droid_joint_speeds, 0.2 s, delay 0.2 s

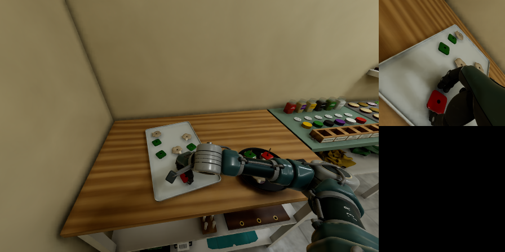R joints 56 53 -65 131 43 -80 56, 457 -89 879, -1 0 -100, 96 28 -1, 48, tips 15 15 124, 23 78 125, 6 78 125, -10 40 66, -22 39 60. Torso joints 638. Base. Head -14 37. Camera 136 -25 1373, 77 -19 -61, -25 -97 0

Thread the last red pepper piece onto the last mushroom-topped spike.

[0.00, 0.02, 0.00, 0.02, 0.00, 0.00, 0.00, 0.65, 0.000, 0.011, 0.000, -0.002, -0.014, 0.000, 0.000, -0.015, 0.000, 0.000, 0.000, 0.000, 0.000, 0.000, 0.000, 0.000, 0.000, 0.000, 0.00, 0.00, 0.00]
